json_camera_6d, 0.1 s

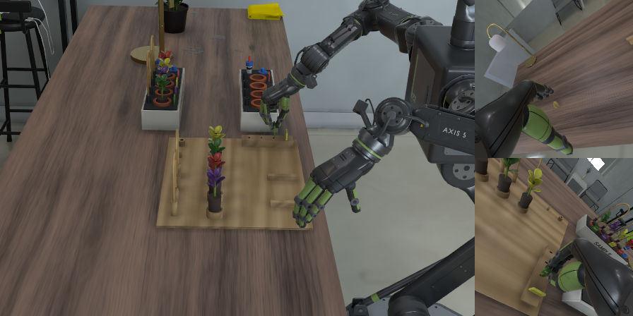R 107 -99 2092, -3 87 49, -100 -2 -2, 0, tips 15 39 124, 24 53 126, 7 53 126, -10 41 58, -22 40 52. L 170 100 1367, -3 87 49, 96 -11 26, 96, tips 15 12 123, 21 -106 124, 4 -106 125, -13 -107 122, -28 -104 102. Base. Camera 1008, 3 -87 -49
{"right": {"position": [0.107, -0.099, 2.092], "rotation": [0.012, 0.494, -0.869, -1.000, -0.018, -0.024], "gripper": 0.000, "thumb": [0.015, 0.039, 0.124], "index": [0.024, 0.053, 0.126], "middle": [0.007, 0.053, 0.126], "ring": [-0.010, 0.041, 0.058], "little": [-0.022, 0.040, 0.052]}, "left": {"position": [0.170, 0.100, 1.367], "rotation": [-0.277, -0.478, 0.834, 0.960, -0.107, 0.258], "gripper": 0.096, "thumb": [0.015, 0.012, 0.123], "index": [0.021, -0.106, 0.124], "middle": [0.004, -0.106, 0.125], "ring": [-0.013, -0.107, 0.122], "little": [-0.028, -0.104, 0.102]}, "base": [0.000, 0.000, 0.000]}

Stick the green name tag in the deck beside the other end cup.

{"right": {"position": [0.108, -0.129, 2.089], "rotation": [0.011, 0.495, -0.869, -0.996, -0.072, -0.054], "gripper": 0.000, "thumb": [0.016, 0.051, 0.120], "index": [0.022, 0.046, 0.123], "middle": [0.006, 0.047, 0.123], "ring": [-0.010, 0.042, 0.056], "little": [-0.022, 0.041, 0.051]}, "left": {"position": [0.170, 0.100, 1.367], "rotation": [-0.277, -0.478, 0.833, 0.960, -0.107, 0.258], "gripper": 0.096, "thumb": [0.015, 0.012, 0.123], "index": [0.021, -0.106, 0.124], "middle": [0.004, -0.106, 0.125], "ring": [-0.013, -0.107, 0.122], "little": [-0.028, -0.104, 0.102]}, "base": [0.000, 0.000, 0.000]}
